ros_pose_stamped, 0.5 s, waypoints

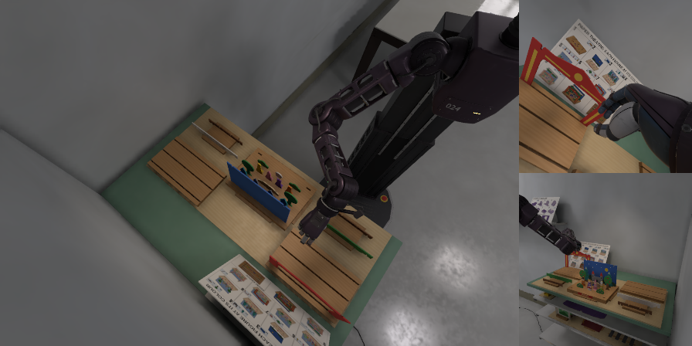R 549 -296 1104, 11 -5 -99, 92 -37 12, 17, tips 12 25 104, 20 54 105, 5 54 105, -8 34 55, -18 33 50. Base. Camera 773 -382 1953, -40 -14 -90, -33 94 0
pose: {position: {x: 0.5493, y: -0.2959, z: 1.1041}, orientation: {x: 0.826, y: 0.560, z: 0.032, w: 0.054}}
gripper: {position: 0.0169}
thumb: {thumb_x: 0.0125, thumb_y: 0.0246, thumb_z: 0.1045}
index: {index_x: 0.0199, index_y: 0.0541, index_z: 0.1054}
middle: {middle_x: 0.0054, middle_y: 0.0540, middle_z: 0.1055}
ring: {ring_x: -0.0082, ring_y: 0.0338, ring_z: 0.0555}
little: {little_x: -0.0182, little_y: 0.0333, little_z: 0.0495}
base: {forward: 0.0000, left: 0.0000, turn_left: 0.000}

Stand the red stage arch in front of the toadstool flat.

pose: {position: {x: 0.6831, y: -0.2525, z: 1.0922}, orientation: {x: 0.819, y: 0.573, z: 0.021, w: 0.028}}
gripper: {position: 0.0166}
thumb: {thumb_x: 0.0126, thumb_y: 0.0244, thumb_z: 0.1045}
index: {index_x: 0.0199, index_y: 0.0536, index_z: 0.1054}
middle: {middle_x: 0.0054, middle_y: 0.0537, middle_z: 0.1055}
ring: {ring_x: -0.0082, ring_y: 0.0338, ring_z: 0.0556}
little: {little_x: -0.0176, little_y: 0.0331, little_z: 0.0489}
base: {forward: 0.0001, left: 0.0001, turn_left: 0.000}
